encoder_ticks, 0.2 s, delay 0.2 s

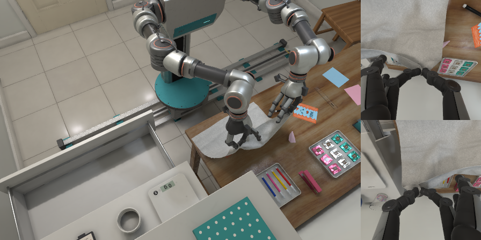R joints 106 16 -98 50 93 -80 -56, 826 -226 981, 34 0 -94, -2 100 0, 0, tips 0 -11 144, 23 78 145, 0 4 145, -23 80 145. L joints 108 0 -117 25 -59 72 112, 805 40 981, 38 -14 -92, 4 99 -13, 0, tips 0 10 142, 23 -78 145, 0 -6 142, -23 -78 145. Torso joints 528. Base. Camera 1056 -612 1857, -43 24 -87, 48 88 1
3251,2227,931,2619,3105,1136,1406,0,0,-11,144,23,78,145,0,4,145,-23,80,145,3275,2044,718,2327,1373,2868,3318,0,0,10,142,23,-78,145,0,-6,142,-23,-78,145,528,0,0,2048

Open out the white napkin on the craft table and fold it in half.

3248,2230,931,2626,3103,1139,1410,1,0,23,121,23,78,145,0,-41,105,-23,80,145,3273,2049,718,2336,1371,2863,3320,0,0,-17,124,23,-78,145,0,32,113,-23,-78,145,528,0,0,2048
